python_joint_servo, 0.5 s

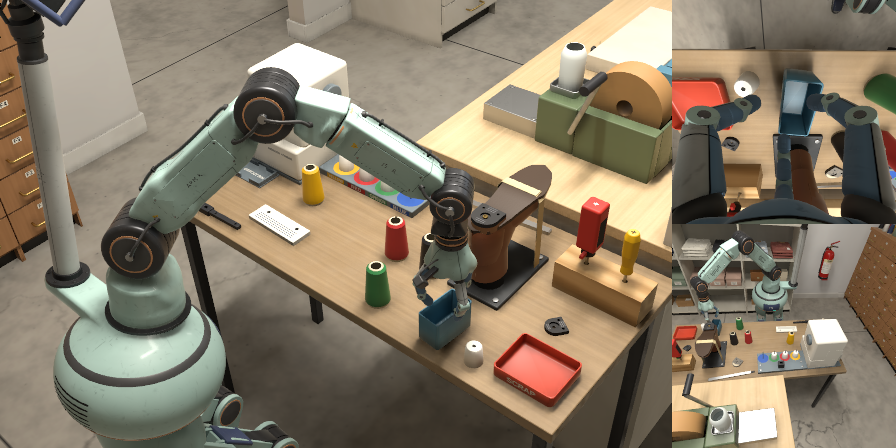R joints 54 34 86 9 55 -119, 315 -451 914, -1 0 -100, 50 87 -1, 60, tips 0 -38 146, 33 18 146, -33 19 146. Torso joints 230. Base. Camera -588 -1104 2025, 54 56 -63, 68 -73 -7
arm.servo_j([0.936, 0.594, 1.499, 0.157, 0.959, -2.071])
arm.gripper.move(0.060)
arm.move_thumb(0.000, -0.038, 0.146)
arm.move_index(0.033, 0.018, 0.146)
arm.move_middle(-0.033, 0.019, 0.146)
torso.move(0.230)
base.move(0.000, 0.000, 0.000)

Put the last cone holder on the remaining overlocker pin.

arm.servo_j([1.011, 0.751, 1.289, 0.158, 1.021, -2.140])
arm.move_index(0.033, 0.019, 0.146)
arm.move_middle(-0.033, 0.019, 0.147)
